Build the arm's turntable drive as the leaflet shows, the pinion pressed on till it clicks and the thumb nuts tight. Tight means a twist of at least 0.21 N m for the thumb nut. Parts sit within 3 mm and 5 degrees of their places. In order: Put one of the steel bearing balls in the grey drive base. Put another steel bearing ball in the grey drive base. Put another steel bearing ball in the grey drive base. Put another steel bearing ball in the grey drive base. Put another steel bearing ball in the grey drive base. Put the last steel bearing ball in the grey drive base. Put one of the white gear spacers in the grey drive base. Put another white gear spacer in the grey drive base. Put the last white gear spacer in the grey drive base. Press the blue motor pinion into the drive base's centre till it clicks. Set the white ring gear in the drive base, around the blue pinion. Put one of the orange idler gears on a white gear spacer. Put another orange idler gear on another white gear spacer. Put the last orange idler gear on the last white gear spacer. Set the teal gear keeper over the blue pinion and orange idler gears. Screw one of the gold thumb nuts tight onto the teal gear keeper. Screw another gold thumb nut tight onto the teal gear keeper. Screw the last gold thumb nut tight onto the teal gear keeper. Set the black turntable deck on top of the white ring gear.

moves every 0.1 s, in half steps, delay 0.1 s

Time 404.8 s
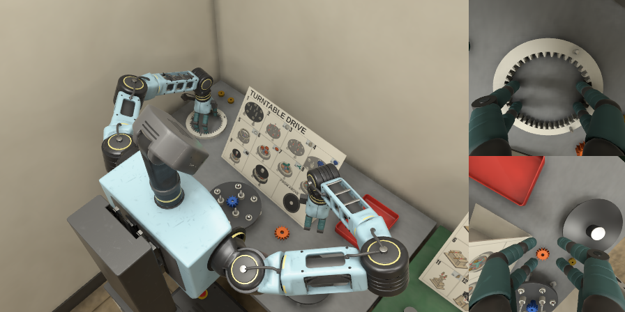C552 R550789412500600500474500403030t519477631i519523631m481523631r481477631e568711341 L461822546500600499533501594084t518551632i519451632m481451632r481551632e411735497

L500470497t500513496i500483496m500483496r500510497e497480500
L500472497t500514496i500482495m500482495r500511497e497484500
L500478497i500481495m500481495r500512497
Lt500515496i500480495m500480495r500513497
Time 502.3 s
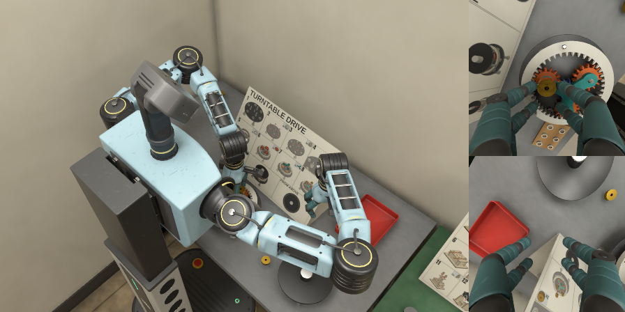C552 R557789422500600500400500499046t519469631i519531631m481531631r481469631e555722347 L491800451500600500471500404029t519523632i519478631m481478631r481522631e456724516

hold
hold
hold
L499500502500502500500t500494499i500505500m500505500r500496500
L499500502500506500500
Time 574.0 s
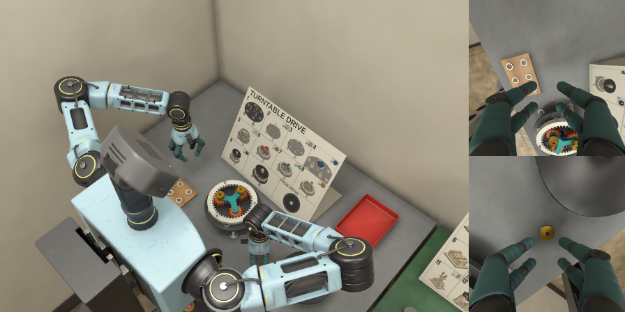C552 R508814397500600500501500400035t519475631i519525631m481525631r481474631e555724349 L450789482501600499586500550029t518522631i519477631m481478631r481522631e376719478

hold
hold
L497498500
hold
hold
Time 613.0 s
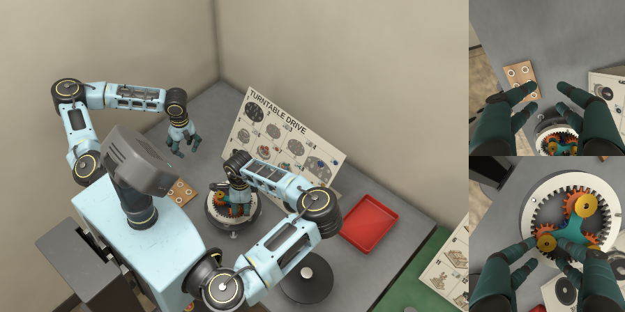C552 R495799433500600500491500600029t519478631i519523631m481522631r481478631e541718377 L448789485500600500586500551029t518522631i519477631m481478631r481522631e374720478

R499500504500448500500
hold
R500498497
hold
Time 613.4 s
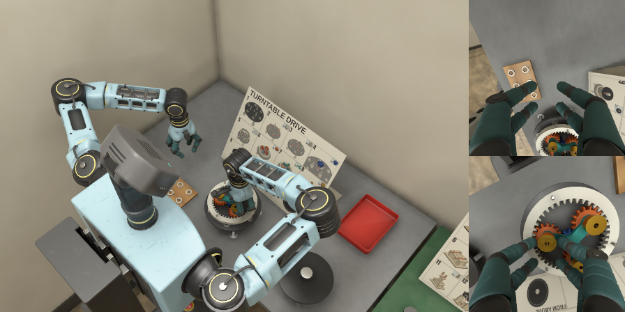C552 R495799434500600500460500591029t519478631i519523631m481522631r481478631e540719378 L448789485500600500586500551029t518522631i519477631m481478631r481522631e374720478

hold
Rt500505500i500494500m500495500r500505500
hold
R500500497500502500500i500494500m500495500
R501500496500506500500t500499500i500500499m500495500r500505500
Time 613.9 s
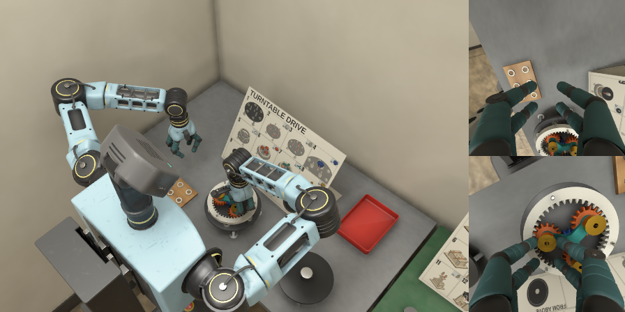C552 R495799434500600500460500592024t519480631i519520632m481518631r481482631e540719378 L448789485500600500586500551029t518522631i519477631m481478631r481522631e374720478

R501500496500512500500t500507498i500488496m500491497r500508497
R502500494500526500500t500519492i500471486m500475487r500524488
R501500488500560500500t500529485i500458474m500464475r500536476
R502498481500596500500t500530483i500456470m500469476r500531477
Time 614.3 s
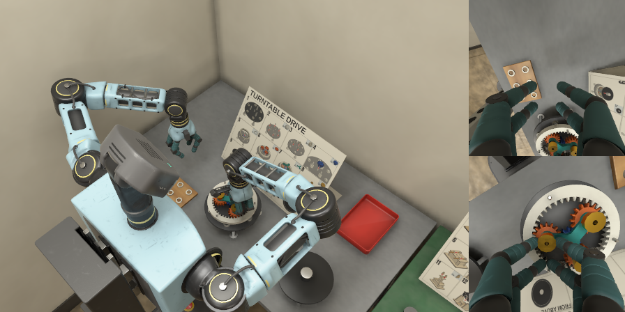C552 R495800434500600500469500595020t519482630i519518631m481505627r481494626e541719378 L448789485500600500586500551029t518522631i519477631m481478631r481522631e374720478

R500498477500622500500m500472479r500528479
R497498478500632500500r500528479
R492498478500636500500t500529485i500456470e500486497
R489498479500638500500
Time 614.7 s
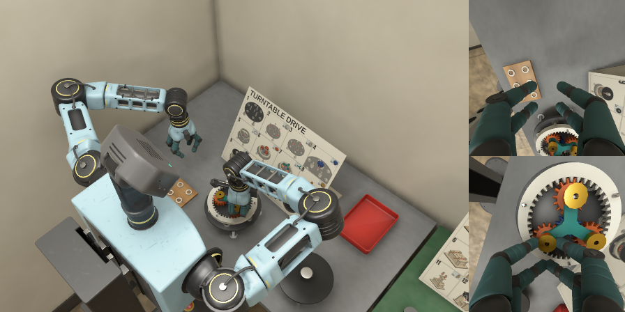C552 R495800431500600500537500593019t519483630i519518631m481504626r481495626e542718376 L448789485500600500586500551029t518522631i519477631m481478631r481522631e374720478

R486498482500638500500
R484498485500638500500
R481498488500636500500
R481498492502636501500
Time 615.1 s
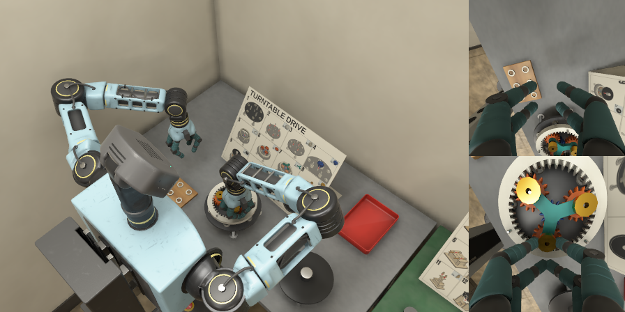C552 R492800428500600500593500538019t519483630i519518631m481504626r481495626e541716376 L448789485500600500586500551029t518522631i519477631m481478631r481522631e374720478

R480498497502636501500
R479498501502638501500
R481498505500638500500e485494516
R483498509500638500500e481490518
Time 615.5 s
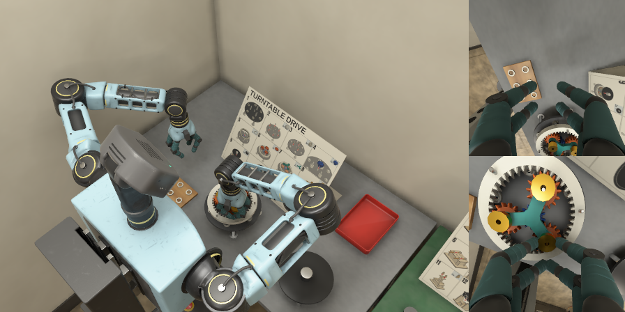C552 R489800428500600500591500460019t519483630i519518631m481504626r481495626e540716378 L448789485500600500586500551029t518522631i519477631m481478631r481522631e374720478

R486498512500636500500
R489498514502636501500
R492498517502636501500
R496498518503638500500
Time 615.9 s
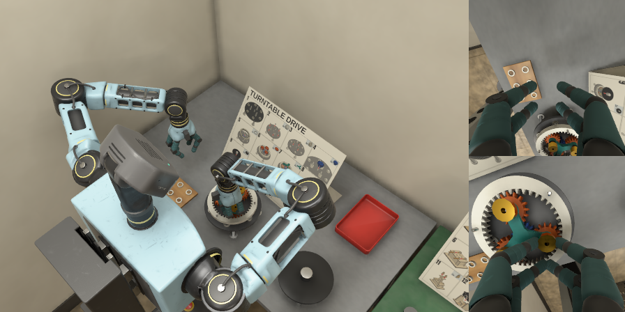C552 R486800431500600499535500406019t519483630i519518631m481504626r481495626e537715381 L448789485500600500586500551029t518522631i519477631m481478631r481522631e374720478

R501498518501638498500
R505498517500636500500
R506498515500628500500e489490507
R509498512500616500500
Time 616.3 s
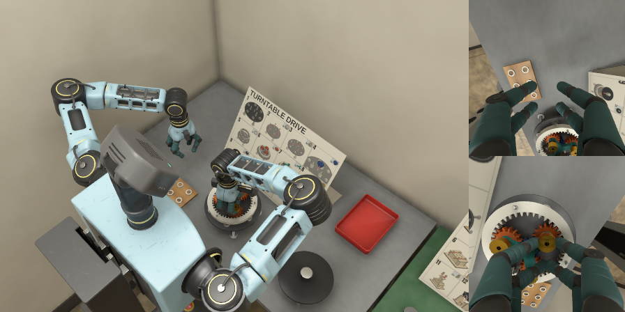C552 R487800434500600499457499410019t519483630i519518631m481504626r481495626e535714383 L448789485500600500586500551029t518522631i519477631m481478631r481522631e374720478

R511498509501602498500
R511498506501588498500
R509498502501574498500
R507498501500560500500
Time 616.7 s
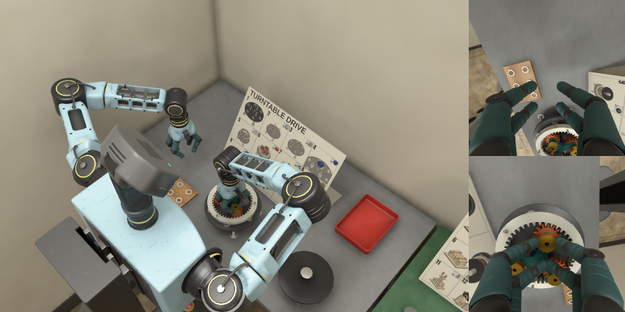C552 R488800436500600499414500449019t519483630i519518631m481504626r481495626e534713384 L448789485500600500586500551029t518522631i519477631m481478631r481522631e374720478

R506498499500538500500
hold
hold
hold
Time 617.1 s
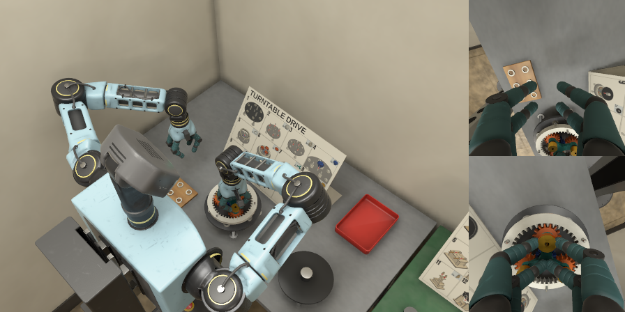C552 R489800437500600499405500469019t518483630i519518631m481504626r481495626e534712383 L448789485500600500586500551029t518522631i519477631m481478631r481522631e374720478

hold
R501498498501512498500
R503498500501526498500
R506498499500540500500
R506498499502548501500
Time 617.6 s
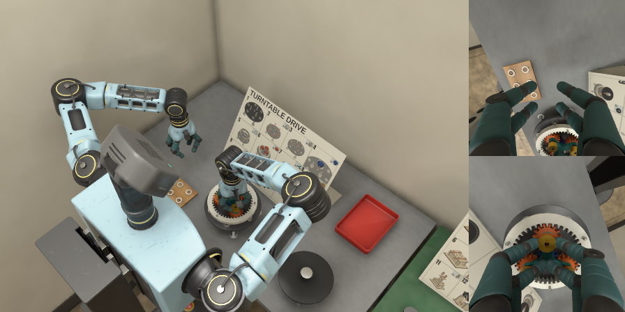C552 R490800437500600500403500476019t518483630i519518631m481504626r481495626e533712383 L448789485500600500586500551029t518522631i519477631m481478631r481522631e374720478

R506498499502538501500
R502498497
hold
hold
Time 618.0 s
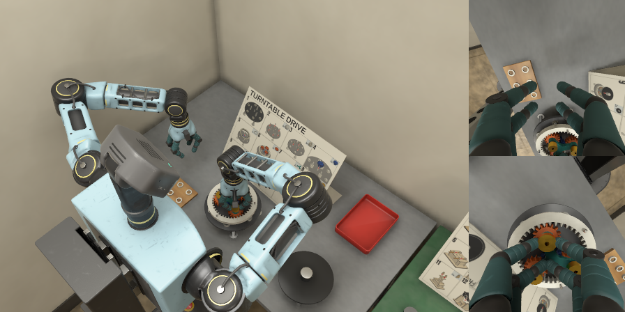C552 R490800437500600500400500495019t518483630i519518631m481504626r481495626e534711383 L449789485500600500586500551029t518522631i519477631m481478631r481522631e374720478

R500498497
hold
R500498497500508500500
R502498497500518500500
R505498497500536500500
R508498496500556500500
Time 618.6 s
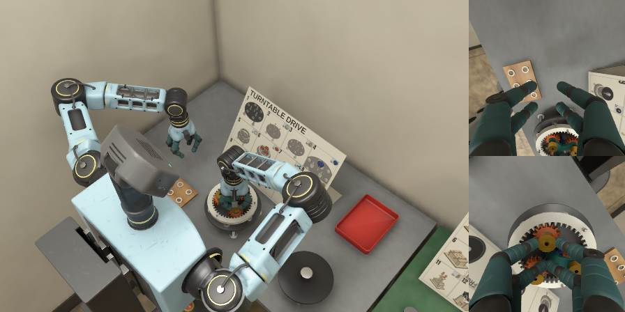C552 R491800437500600500400500498019t518483630i519518631m481504626r481495626e534711383 L448789485500600500586500551029t518522631i519477631m481478631r481522631e374720478

R508498496500556500500
R505498497500538500500
hold
Ri499456469
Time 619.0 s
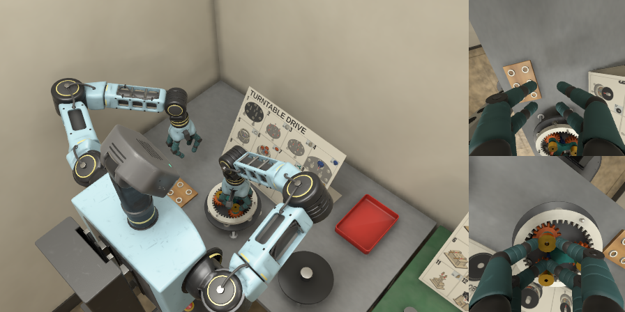C552 R492800437499600500403499525019t518483630i519518631m481504626r481495626e534710382 L448789485500600500586500551029t518522631i519477631m481478631r481522631e374720478

Ri499456469
Ri499456469
R500498497500504500500t501522490i499465480m500478486r500522486
Rt500508497i499487495m500492496r500508496
Rt500499500i500501500m500501500r500499500
Rt500497500i500503500m500503500r500497500
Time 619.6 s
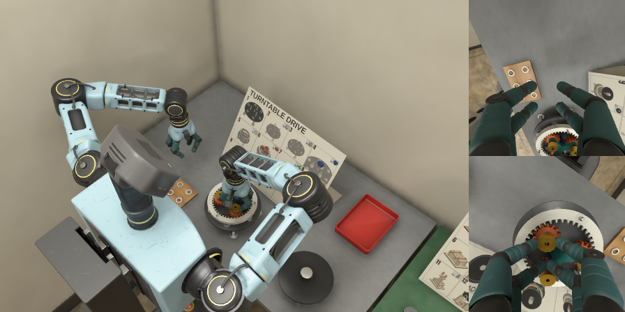C552 R492800437499600500404499527020t517482630i519518631m481505627r481494626e534710382 L448789485500600500586500551029t518522631i519477631m481478631r481522631e374720478

Rt501497500i500503500m500503500r500497500
hold
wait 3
R500498497t500501500m500509502r500492502
R500494497t500500501m500511503r500490503
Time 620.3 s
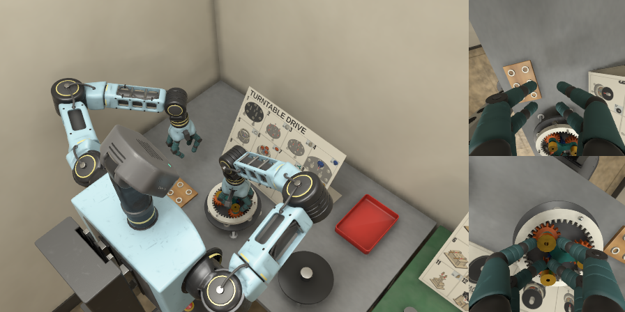C552 R492800437499600500404500529028t518478630i519522631m481508627r481491627e534710382 L448789485500600500586500551029t518522631i519477631m481478631r481522631e374720478

R500484497m500511503r500490503
R504476495
R514472483501496498500m500503501
R529474467500490500500m500502501r500498501
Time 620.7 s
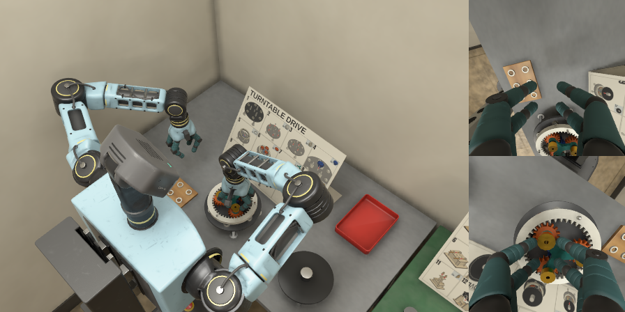C552 R492798437499600500404499529028t518478631i519522631m481519630r481481630e534709382 L448789485500600500586500551029t518522631i519477631m481478631r481522631e374720478

R550476443500484500500t501499500m500502501r500498501
R568478423500478500500
R582478409498474499500e560474404
R589482400498472499500r500499500e558476390
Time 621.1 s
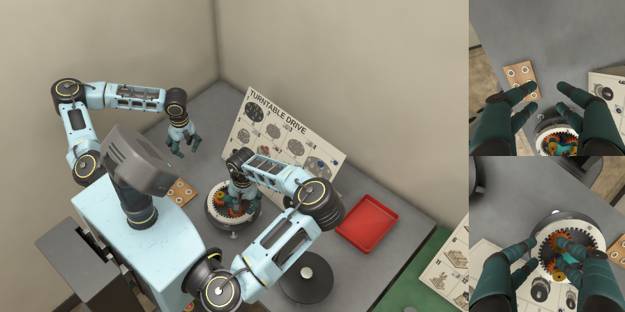C552 R500793427500600501402500519028t519477631i519522631m481522631r481479631e543704369 L448789485500600500586500551029t518522631i519477631m481478631r481522631e374720478

R591486396498472499500m500501500
R593492395498472499500
R591502396497472500500
R591510396497472500500e539544363
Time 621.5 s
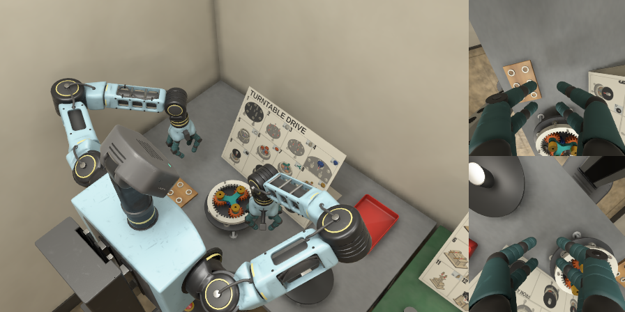C552 R514791412500600501400500505029t519477631i519522631m481522631r481478631e550703353 L448789485500600500586500551029t518522631i519477631m481478631r481522631e374720478

R591520396497472500500e531570357
R590526398498472499500e518578351
R585528404497474498500e502574364
R576528412497476498500e489564382
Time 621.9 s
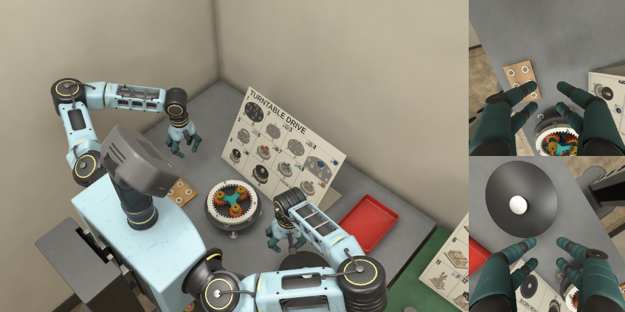C552 R529793395499600501401499488029t519477631i519522631m481523631r481478631e555712327 L449789485500600500586500551029t518522631i519477631m481478631r481522631e374720478

R561526429497480498500e484552411
R546526445497486498500
R529526467500490497500
R514524483500496497500
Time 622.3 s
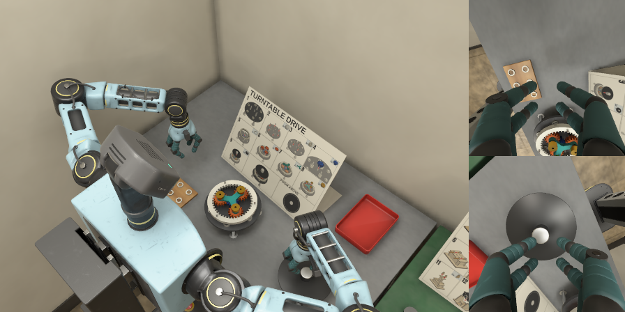C552 R539798382499600500403499476029t519477631i519522631m481523631r481478631e552721309 L449789485500600500586500551029t518522631i519477631m481478631r481522631e374720478

hold
hold
hold
hold
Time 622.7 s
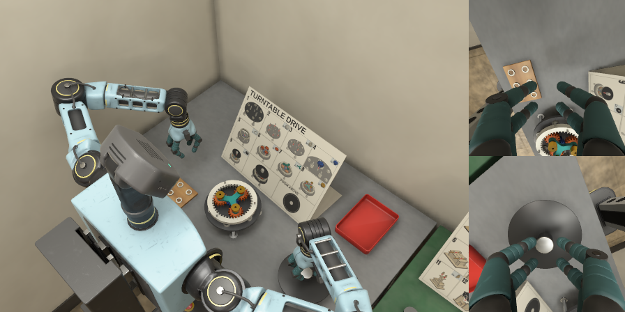C552 R541801380500600500403500474029t519477631i519522631m481523631r481478631e552723308 L449789485500600500586500551029t518522631i519477631m481478631r481522631e374720478

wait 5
R500500500
hold
hold
R498500499
hold
hold
R500506500t500498500i500503500m500502500r500497500
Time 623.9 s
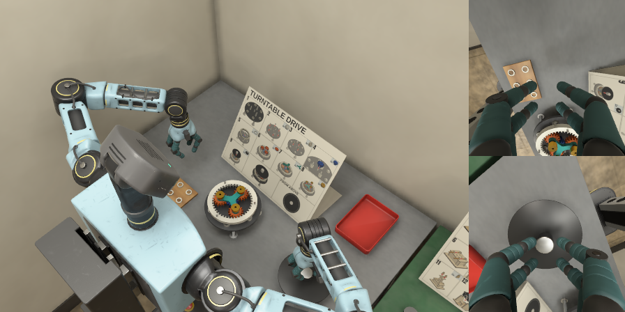C552 R541801380500600500403500474029t519477631i519522631m481523631r481478631e552723308 L449789485500600500586500551029t518522631i519477631m481478631r481522631e374720478

R502512501
R503526502m500502500
R503536502
R503540502e506518515
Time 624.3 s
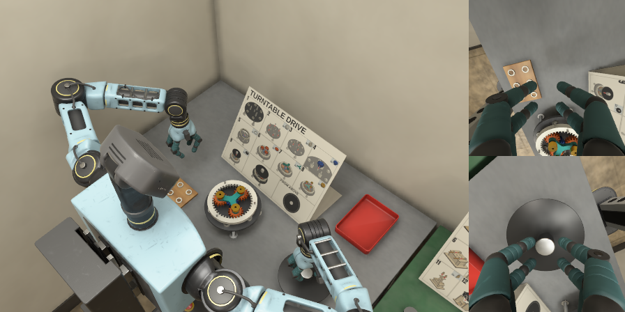C552 R542804380500600500403500474033t519475631i519525631m481524631r481475631e552723309 L449789485500600500586500551029t518522631i519477631m481478631r481522631e374720478

R500536500e504520511
R501528498
R500518497
R498510499
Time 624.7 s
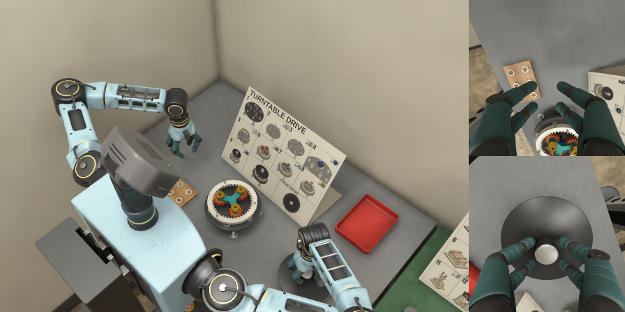C552 R542810381500600500403500475034t519475631i519525631m481525631r481475631e553726311 L449789485500600500586500551029t518522631i519477631m481478631r481522631e374720478

R498504499
hold
hold
Rt500506500i500494500m500494500r500505500
Rt500512500i500488500m500488500r500511500
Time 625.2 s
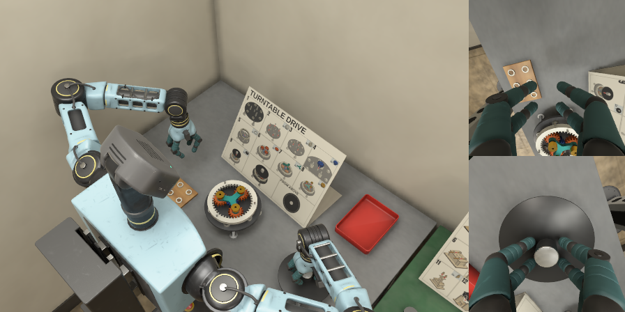C552 R542811381500600500403500474033t519475631i519525631m481525631r481475631e553726311 L449789485500600500586500551029t518522631i519477631m481478631r481522631e374720478

Rt500511500i500488500m500488500r500511500
Rt500506500i500494500m500495500r500505500
Rt500499500i500499500m500499500r500502500
Rt500510496i500486494m500485494r500513495
Rt500519491i500473486m500473486r500526487
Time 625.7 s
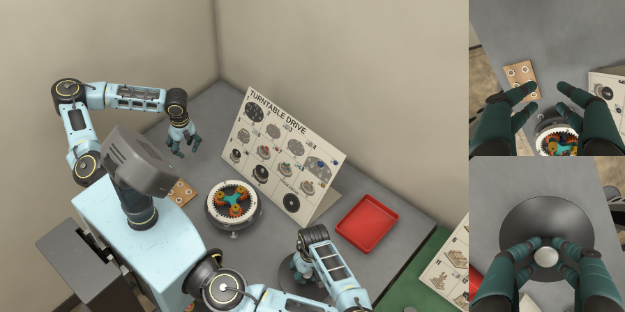C552 R542811381500600500403500474015t519484632i519516632m481516632r481483631e553726311 L449789485500600500586500551029t518522631i519477631m481478631r481522631e374720478

Rt499523487i500467480m500467480r500532481
Rt499515493i500477488m500476488r500523488
R498496499t499512495i500480490m500480490r500520491
R498494499t499513495i500478489m500478489r500521490
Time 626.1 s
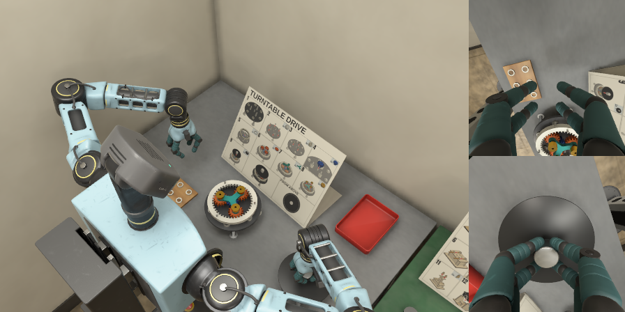C552 R542811381500600500403500474007t520489630i519512630m481512630r481487630e553726311 L449789485500600500586500551029t518522631i519477631m481478631r481522631e374720478

R498488499t499513494
R498482499
R498474499i500479489m500479489
R498470499
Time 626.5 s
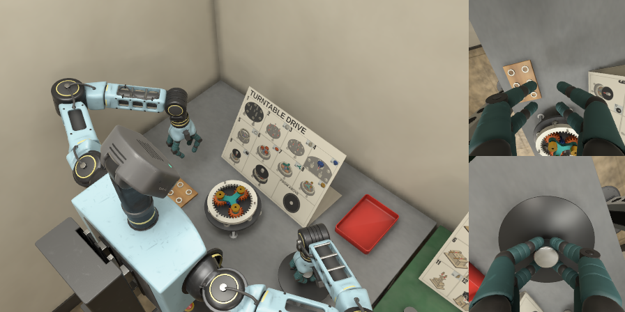C552 R542809381500600500403500474008t520488630i519512630m481512630r481486630e553726310 L449789485500600500586500551029t518522631i519477631m481478631r481522631e374720478

R498470499
R498474499t498515493i500475487m500475487r500525487
Rt498517491i500473484m500472484r500528484
Rt499518491i500472483m500471483r500529483
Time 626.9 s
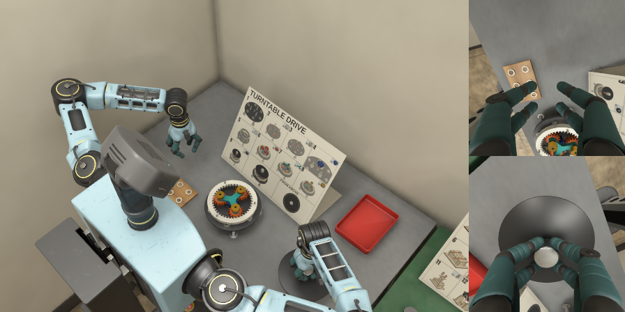C552 R542805381500600500403500474008t520488630i519512630m481512630r481486630e552725309 L449789485500600500586500551029t518522631i519477631m481478631r481522631e374720478

R498496499t499518491
Ri500471483
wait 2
R493492505
R485484513500502500500
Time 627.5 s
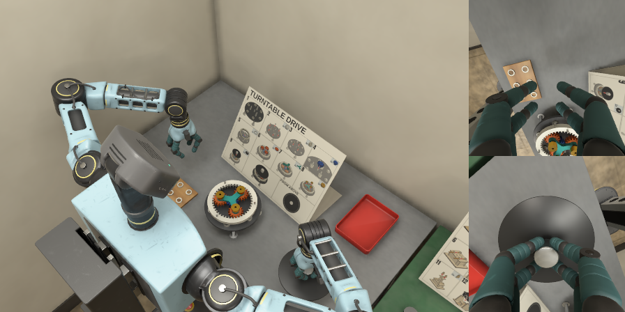C552 R542804381500600500403500474007t520489630i519512630m481512630r481487630e552725309 L449789485500600500586500551029t518522631i519477631m481478631r481522631e374720478

R468468531500506500500
R453454547500508500500
R441440563500512500500
R429430574500514500500e514460595
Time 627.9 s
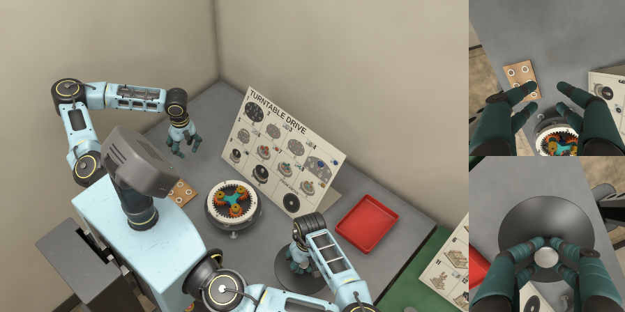C552 R537799386500600500403500478007t520489630i519512630m481512630r481487630e555722317 L449789485500600500586500551029t518522631i519477631m481478631r481522631e374720478

R423426579500516500500e510456604
R420424582500516500500e501454612
R418430585502516501500e491458615
R414436587502516501500e482464620
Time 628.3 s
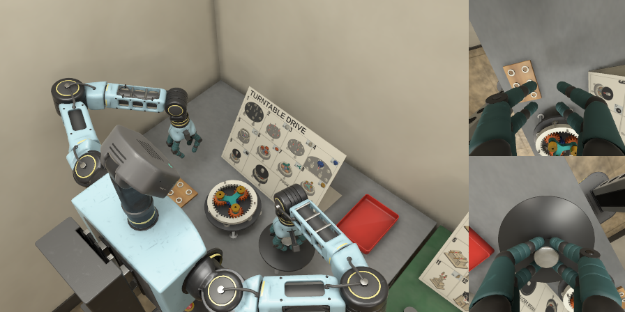C552 R526789399501600499401501486007t520489630i519512630m481512630r481487630e556717331 L449789485500600500586500551029t518522631i519477631m481478631r481522631e374720478

R411450590502516501500e472468623
R409462594500516503500e462476626
R406478597502514501500e452484625
R405490598502514501500e442492622
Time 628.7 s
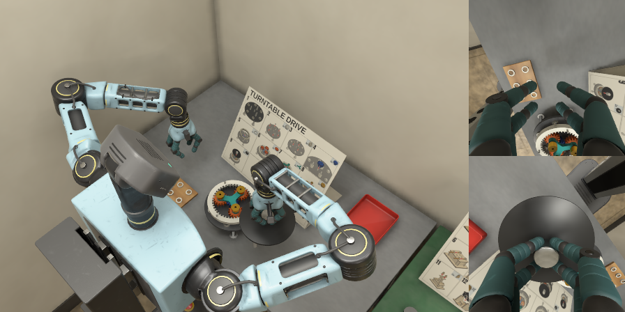C552 R511779417500600499400500496007t520489630i519512630m481512630r481487630e551710357 L449789485500600500586500551029t518522631i519477631m481478631r481522631e374720478

R406500597502514501500
R410504592503516502500t498517492i501472483m501471483r501529483
R420506582504514501500
R433508567504512501500
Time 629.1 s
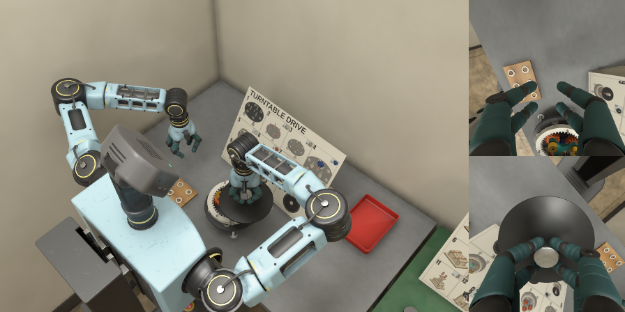C552 R497779432500600498400500503007t520489630i519512630m481512630r481487630e543710373 L448789485500600500586500551029t518522631i519477631m481478631r481522631e374720478

R453520547
R472534529502506501500
R487536513i501472484m501471483r501529483
R496530502i501472484m501471483r501529483
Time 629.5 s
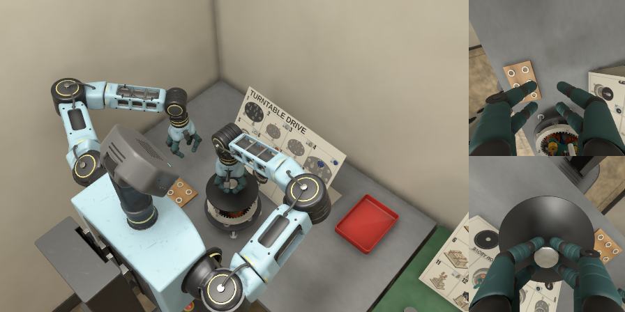C552 R488782442500600499400500509007t520489630i519512630m481512630r481487630e534713383 L448789485500600500586500551029t518522631i519477631m481478631r481522631e374720478

R501516498i501472484m501471483r501529483
Ri501472484m501471483r501529483
Ri501472484m501471483r501529483
Ri501472484m501471483r501529483
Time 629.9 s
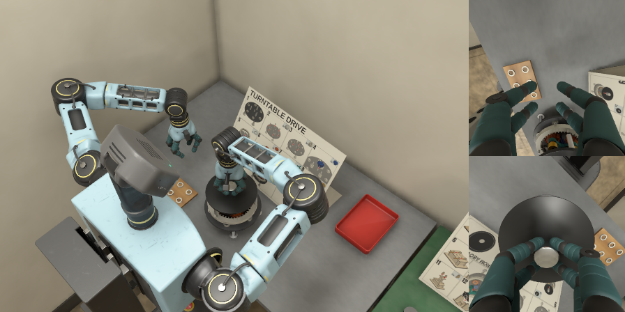C552 R488786442500600499400500510007t520489630i519512630m481512630r481487630e534715384 L449789485500600500586500551029t518522631i519477631m481478631r481522631e374720478

Ri501472484m501471483r501529483
Ri501472484m501471483r501529483
Ri501472484m501471483r501529483
Ri501472484m501471483r501529483
Ri502472484m502471483r501529483
Ri502472484m502471483r502529483
Ri502472484m502471483r502529483
Ri502472484m502471483r502529483
Ri502472484m502471483r502529483
Ri502472484m502471483r502529483
Ri502472484m502471483r502529483
Ri502472484m502471483r502529483
Ri502472484m502471483r502529483
Ri502472484m502471483r502529483
Ri502472484m502471483r502529483
Ri502472484m502471483r502529483
Ri502472484m502471483r502529483
R501500496t498516492i502472483m502471482r502529482
R501502496i502472483m502471482r502529482
R501506496501502498500i502472483m502471482r502529482
R500506497t498517492i502471483m502470482r502529482
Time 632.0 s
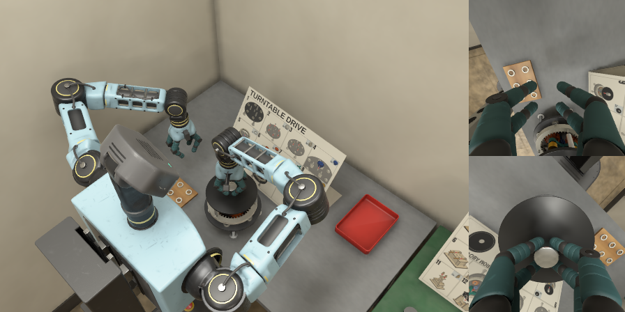C552 R488787442500600499400500510007t519489630i519512630m481512630r481487630e534715384 L448789485500600500586500551029t518522631i519477631m481478631r481522631e374720478

R500506497i502471483m502470482r502530482
R500504497i502471482m502470481r502530482
R500506497i502471482m502470481r502530482
R500506497i502471483m502470482r502529482
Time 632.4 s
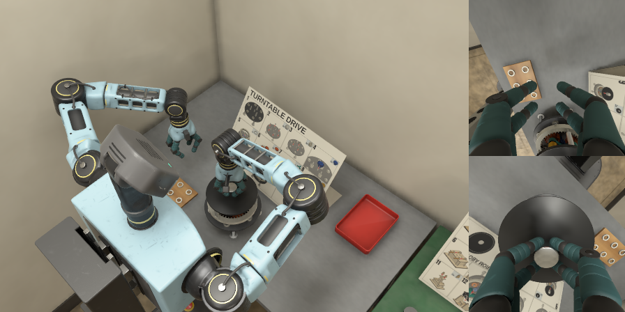C552 R488788442500600500401500511007t519489630i519512630m481512630r481487630e534715384 L448789485500600500586500551029t518522631i519477631m481478631r481522631e374720478

R500506497i502471483m502471482r502529482
R501506496i502472483m502471482r502529482
R501504496i502472483m502471482r502529482
Ri502472483m502471482r502529482
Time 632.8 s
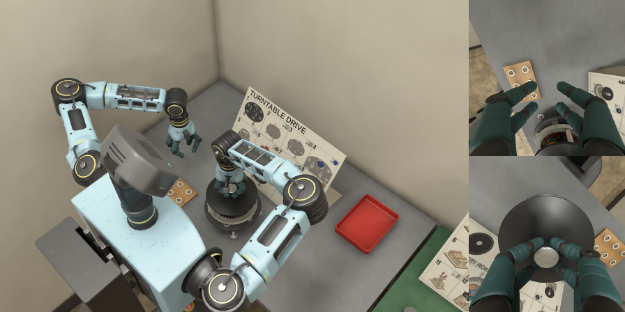C552 R488790442500600500401500511007t519489630i519512630m481512630r481487630e534716384 L448789485500600500586500551029t518522631i519477631m481478631r481522631e374720478

Ri502472483m502470482r502529482
Ri502472483m502470482r502529483
Ri502471483m502470482r502529483
Ri502472483m502471482r502529483
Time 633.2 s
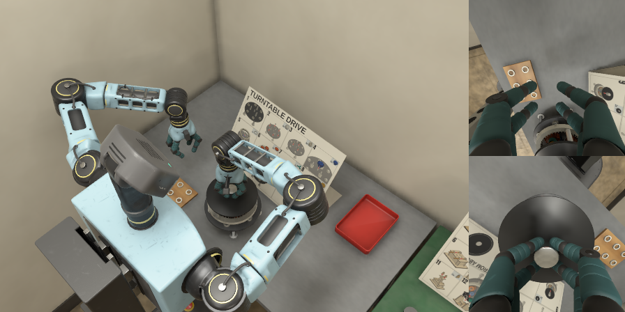C552 R488790442500600500401500511007t519489630i519512630m481512630r481487630e534716384 L448789485500600500586500551029t518522631i519477631m481478631r481522631e374720478

Ri502472483m502471482r502529482
R500498497502504501500t498516493i502472483m502471482r502529483
R500500497502506501500i502472483m502471482r502529483
Ri502472483m502471482r502529482
R500502497i502472483m502471482r502529482
R500500497500502500500i502472484m502471483r502529483
